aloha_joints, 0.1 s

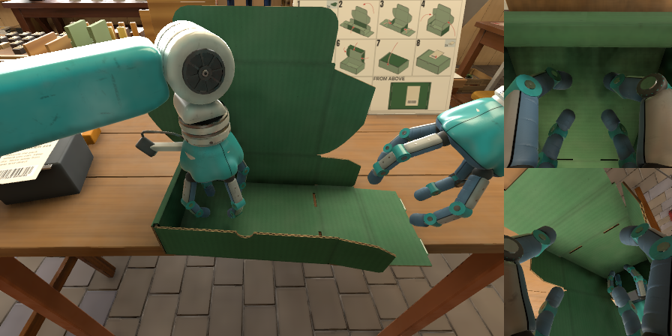R joints 29 56 -45 115 74 -64 -46, 384 -196 103, 8 49 -87, -13 87 48, 80, tips 0 -47 123, 46 0 123, 0 47 123, -47 0 123. L joints 45 15 -56 82 47 -92 -76, 418 50 33, -1 -5 -100, 75 66 -4, 44, tips 0 29 123, 29 0 123, 0 -28 123, -29 0 124. Torso joints 534. Base. Head 0 42. Camera 160 0 335, 74 0 -67, 0 -100 0
[0.792, 0.257, -0.970, 1.437, 0.821, -1.603, -1.334, 0.35, 0.000, 0.029, 0.123, 0.029, 0.000, 0.123, 0.000, -0.028, 0.123, -0.029, 0.000, 0.124, 0.505, 0.976, -0.783, 2.001, 1.287, -1.116, -0.807, 0.63, 0.000, -0.047, 0.123, 0.046, 0.000, 0.123, 0.000, 0.047, 0.123, -0.047, 0.000, 0.123, 0.534, 0.000, 0.000, 0.000, 0.000, 0.731]

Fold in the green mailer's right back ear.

[0.774, 0.243, -0.990, 1.380, 0.800, -1.545, -1.358, 0.35, 0.000, 0.030, 0.124, 0.029, 0.000, 0.124, 0.000, -0.028, 0.123, -0.029, 0.000, 0.124, 0.419, 1.005, -0.682, 1.850, 1.541, -1.028, -0.952, 0.63, 0.000, -0.047, 0.123, 0.047, 0.000, 0.123, 0.000, 0.047, 0.123, -0.047, 0.000, 0.123, 0.534, 0.000, 0.000, 0.000, -0.001, 0.731]
